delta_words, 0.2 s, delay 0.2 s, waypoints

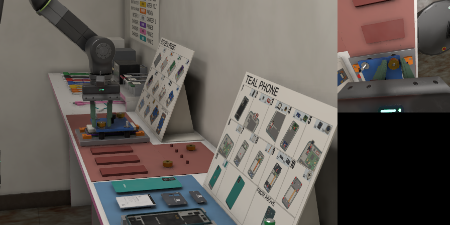R -199 429 1661, 0 100 0, -98 0 -19, 35. Base. Camera 498, 0 23 97, 100 -1 0

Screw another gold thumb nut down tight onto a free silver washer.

R left 1 ccw 55 B500501500
